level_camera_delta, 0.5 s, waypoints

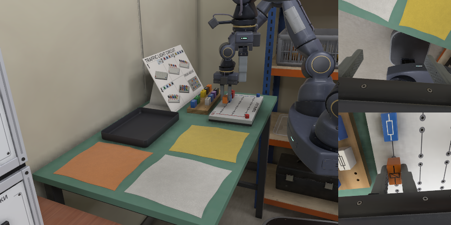R 249 477 1375, 0 100 1, 91 0 -41, 21. L 206 228 878, 0 100 0, 21 0 98, 110. Base. Camera 550, -2 37 93, 100 4 0

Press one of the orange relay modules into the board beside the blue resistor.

R499507501500500500479 L500500500500500500500
